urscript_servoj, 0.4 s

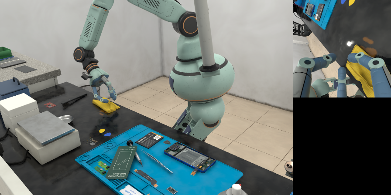R joints -13 44 100 47 64 28, 343 267 57, -50 58 -64, 42 -49 -77, 28, tips 0 -22 147, 19 11 146, -19 11 147. Torso joints 266. Camera 120 1379 557, 5 -91 -42, -100 -2 -7
servoj([-0.2351, 0.7718, 1.7536, 0.8195, 1.1257, 0.4853])
rq_move(206)
set_thumb([0.000, -0.022, 0.147])
set_index([0.019, 0.011, 0.146])
set_middle([-0.019, 0.011, 0.147])
set_torso([0.266])

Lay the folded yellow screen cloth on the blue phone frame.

servoj([-0.2765, 0.8562, 1.7031, 0.8621, 1.0868, 0.4699])
rq_move(205)
set_index([0.019, 0.011, 0.147])
